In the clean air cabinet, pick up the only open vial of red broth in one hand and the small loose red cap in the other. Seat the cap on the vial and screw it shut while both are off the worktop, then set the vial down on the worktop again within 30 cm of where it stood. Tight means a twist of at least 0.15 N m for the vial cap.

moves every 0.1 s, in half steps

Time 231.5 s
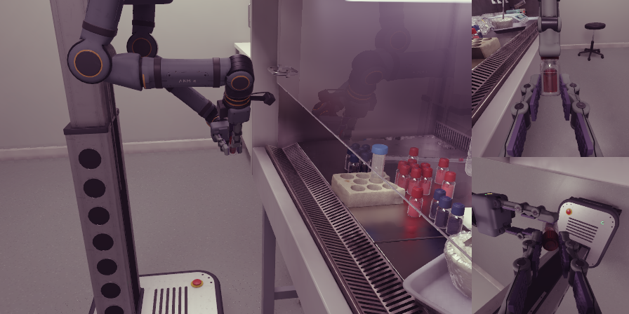C522 R496588511493586551526551418022e420530473 L494600520523512403403505478024e425534572

hold
hold
hold
hold
hold
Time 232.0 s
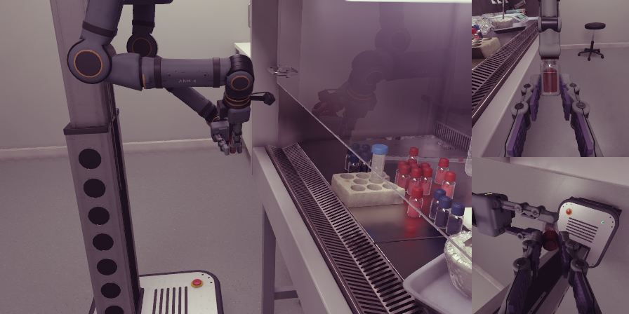C522 R496588511493586551526551418022e420530473 L494600520523512403403505478024e425534572

hold
hold
R498498499500502500516
hold
hold
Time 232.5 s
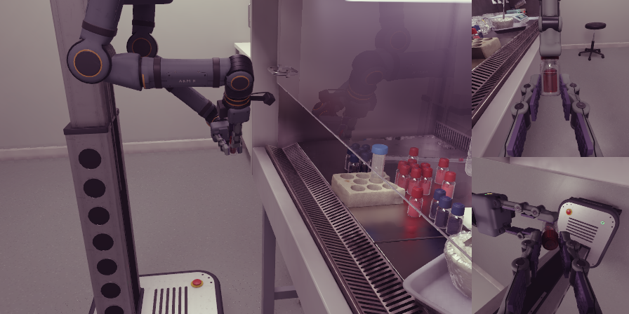C522 R496588510493586551525551418028e420530473 L495600520523512403403505477024e425534572

hold
hold
R499500502503502492500
R497500501509506478500
R495502503518512460500
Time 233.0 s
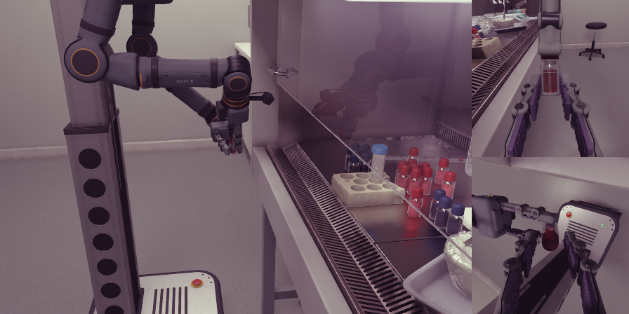C522 R496589511498585553526551418038e417529472 L495600520523512404403505477024e425534572

R491502501525516443500
R489502501528520434500
R490502499530522430500
R492504499529522432500
R492506497528522435500
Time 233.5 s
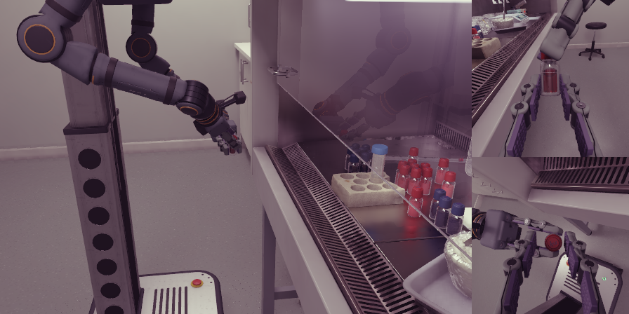C522 R494589512542562567541553426038e400516464 L494600520523512404403505477024e425534572

R495508496526522441500
R496512499524522447500
R497516501523522451500
R499518508521524456500
R503518509518522464500
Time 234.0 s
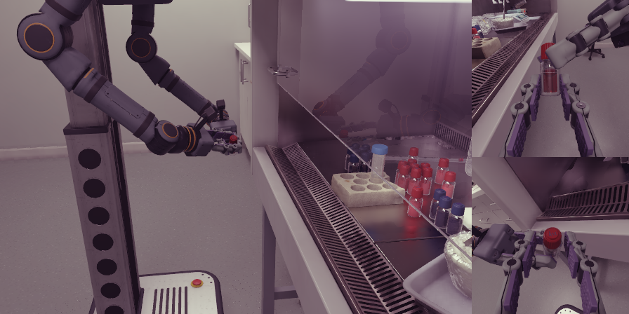C522 R493592512571525566550548428038e400517468 L494600520523512404403505477024e425534572

R503514509515520473500
R504510508511514480476
R501506504506508489500
hold
hold
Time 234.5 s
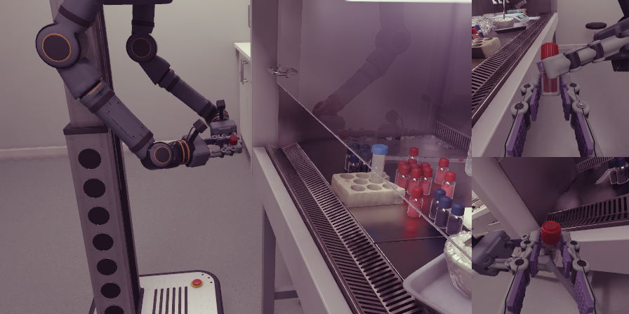C522 R494595514580509560549547427024e405521473 L494600520523512404403505477024e425534572

hold
hold
L500498500500500500515
hold
hold
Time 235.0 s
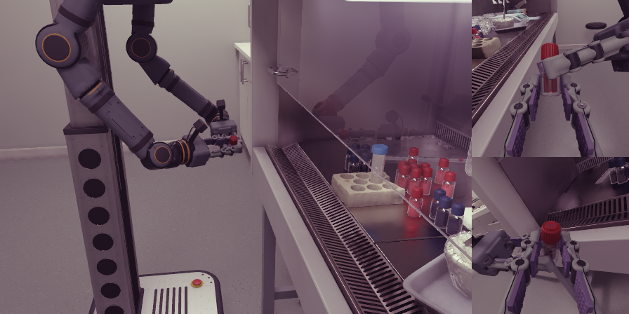C522 R494595514580509560549547427024e405521473 L494600520523512404403505477030e425534572

hold
hold
hold
hold
hold
